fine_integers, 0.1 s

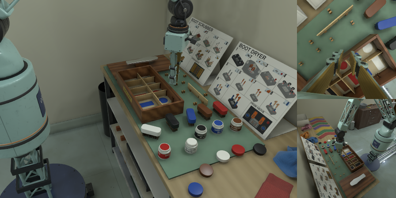R 757 -100 928, -2 0 -100, -71 -70 1, 24. Base. Camera 229 -1028 1525, 32 76 -56, 92 -39 0
75701,-9979,92776,28908,-12064,-267,2400,0,0,0

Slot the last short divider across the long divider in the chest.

78568,-10641,92776,27962,-14341,-4,2400,-11,5,1
